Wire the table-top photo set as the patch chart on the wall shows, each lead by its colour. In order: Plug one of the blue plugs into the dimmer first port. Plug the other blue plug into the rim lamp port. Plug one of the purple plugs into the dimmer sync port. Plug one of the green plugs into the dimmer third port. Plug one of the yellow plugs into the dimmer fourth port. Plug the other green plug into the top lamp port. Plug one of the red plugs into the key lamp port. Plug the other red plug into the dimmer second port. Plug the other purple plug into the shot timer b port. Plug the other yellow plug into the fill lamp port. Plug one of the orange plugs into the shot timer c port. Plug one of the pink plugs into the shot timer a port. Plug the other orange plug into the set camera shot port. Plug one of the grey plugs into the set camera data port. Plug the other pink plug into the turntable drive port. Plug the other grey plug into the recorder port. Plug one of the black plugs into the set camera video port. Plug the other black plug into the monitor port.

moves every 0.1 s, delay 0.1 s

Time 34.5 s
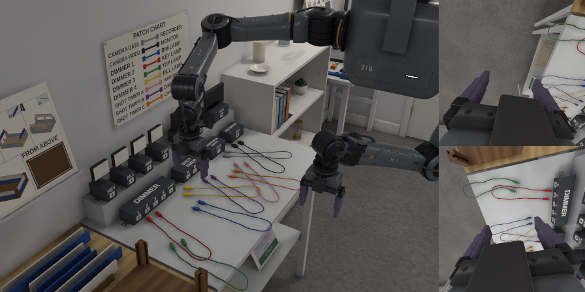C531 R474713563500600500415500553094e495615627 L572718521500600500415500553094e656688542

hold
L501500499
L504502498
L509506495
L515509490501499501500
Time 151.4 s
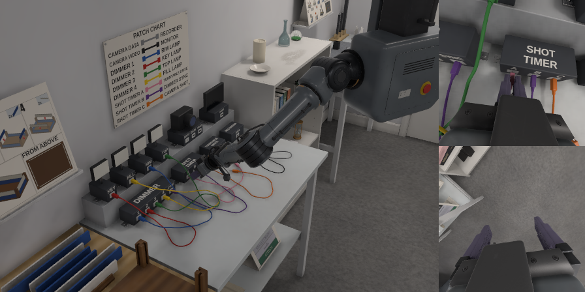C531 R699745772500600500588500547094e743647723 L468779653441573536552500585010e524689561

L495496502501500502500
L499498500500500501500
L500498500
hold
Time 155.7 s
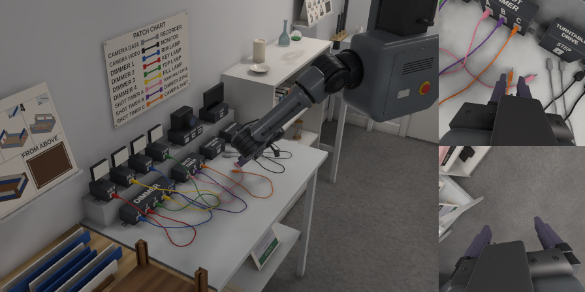C531 R699744773500600500588500547094e743647723 L519772670437577511517500598026e522697586

L491517501
L494516500500502500500
L498515500
L499511500
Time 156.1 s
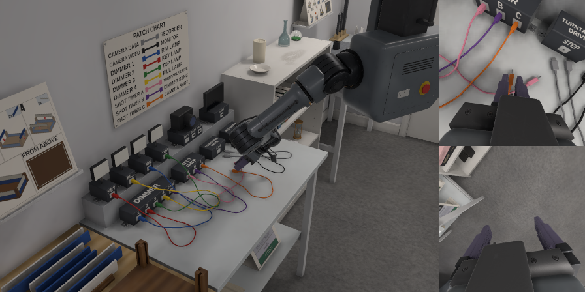C531 R699744773500600500588500547094e743647723 L516779671437576513521500598018e520695590

L500506500
L500502500
hold
L500500500500500500482
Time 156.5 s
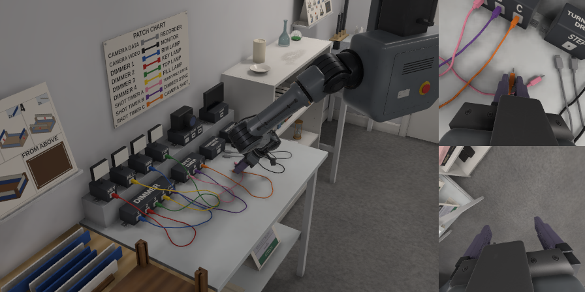C531 R699744773500600500588500547094e743647723 L515783671437576514521500598018e520695591

hold
hold
hold
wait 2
L500498500
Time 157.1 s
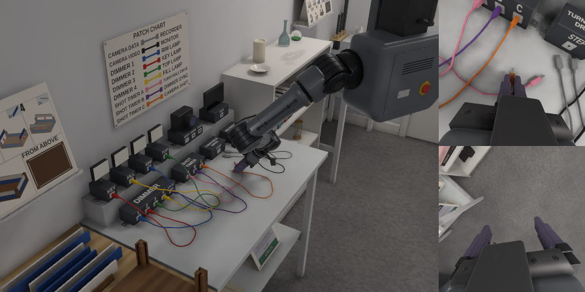C531 R699744773500600500588500547094e743647723 L515783671437576514521500598010e520695591

L500490500
L499480500
L498469501499501500500
L494461502499502500500
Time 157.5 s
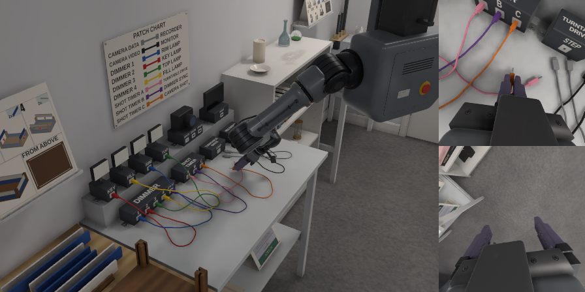C531 R699744773500600500588500547094e743647723 L515778671437577514521500598010e520695588

L483462505500504500500
L470468508501507501500
L461477511501509501500e491487492
L456484512500510501500
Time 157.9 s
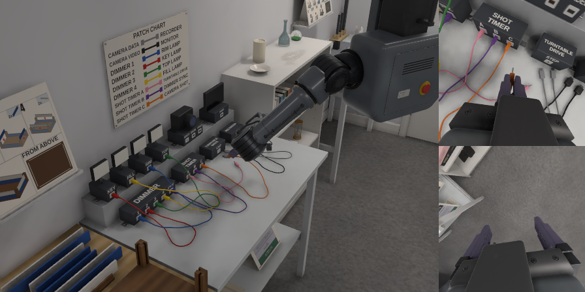C531 R699744773500600500588500547094e743647722 L510764672438577517526500597010e522695579

L454488512500511501500
L456490512501511501500
L457490512501511501500
L459491512500510500500
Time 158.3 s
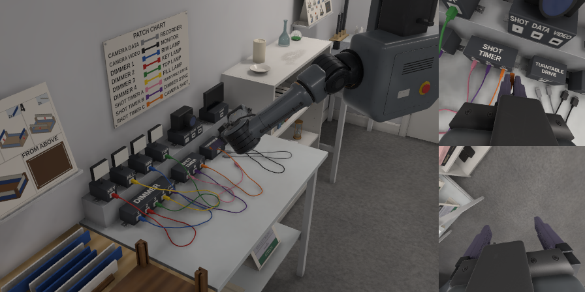C531 R699744773500600500588500547094e743647723 L488756678441575528543500590010e516687579

L468493512500507500500
L478496511
L486499508500501500500
L490500505
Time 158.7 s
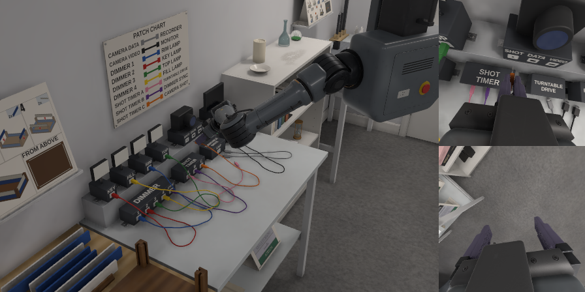C531 R699744773500600500588500547094e743647723 L474753683444575534552500585010e513683581

L494500502
hold
L500500500
hold
hold
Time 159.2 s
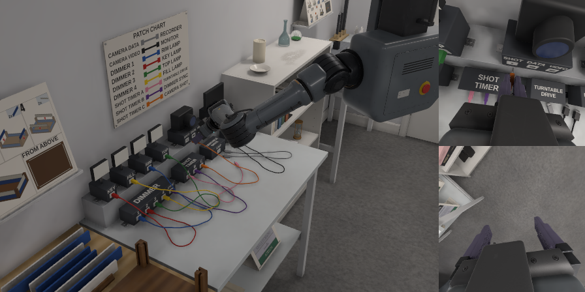C531 R699744773500600500588500547094e743647723 L471753685444575534553500585010e513684582

L496500500
L493500500e497496501
L491500502
L490500504
L491500506501500500500
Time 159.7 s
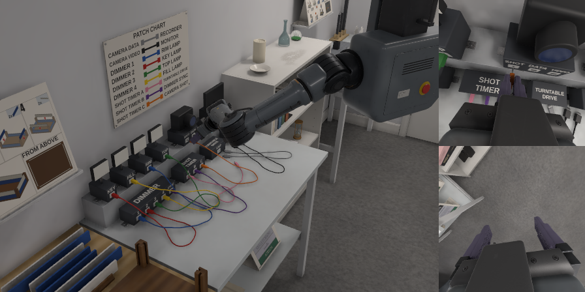C531 R699744773500600500588500547094e743647723 L468753685444575534552500585010e512683583

L489498506501499501500
L486496506501499502500
L485495507502499502500
L486494506
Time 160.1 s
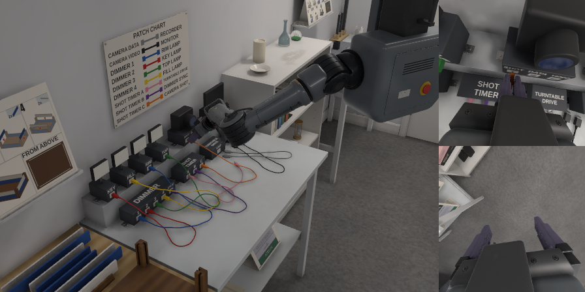C531 R699744772500600500588500547094e743647722 L466754686444575534552500585010e512684585

hold
L492496503501499502500
L496498502500500501500
L497498501
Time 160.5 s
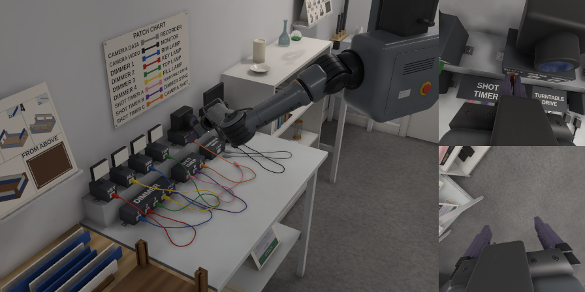C531 R699744772500600500588500547094e743647722 L465754687444576534552500585010e512684586

hold
hold
L498499501
L499499500501500501513
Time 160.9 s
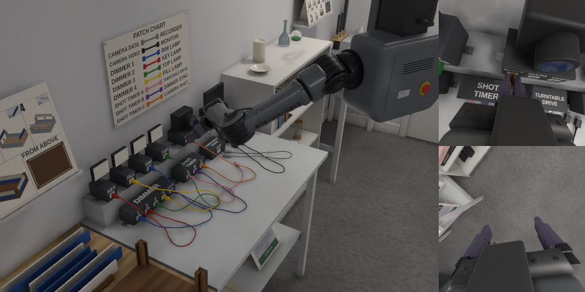C531 R699744773500600500588500547094e743647723 L465754687444576534553500585010e512684586

hold
hold
hold
hold
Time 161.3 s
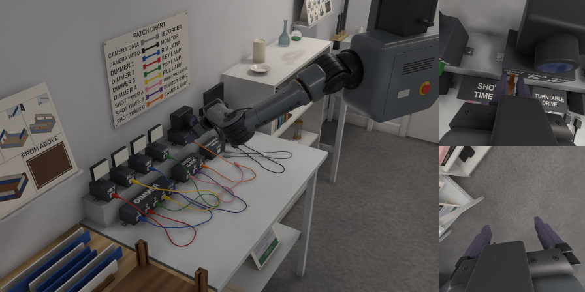C531 R699744773500600500588500547094e743647722 L464753687444575535553500585023e512684585

hold
L501499500
L505491498
L511482496500498500508
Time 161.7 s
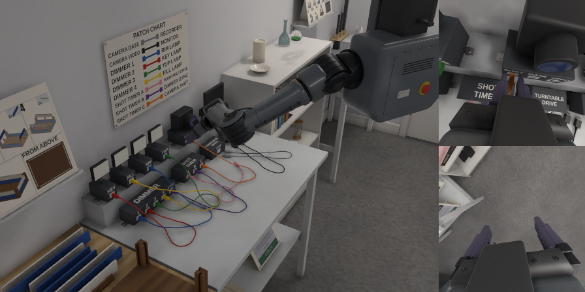C531 R699744773500600500588500547094e743647722 L465753687444575535553500585023e512684585

L522483500500493500500
L534489507499488500500
L541496514499484499500
L542500517500482499500
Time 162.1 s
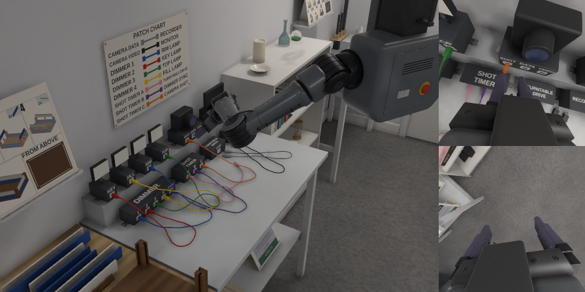C531 R699745773500600500588500547094e743647723 L477746688440575527541500591031e514687586

L541502516500481499500
L542504515499481500500
L543506516499481500500
L543508517500482499500
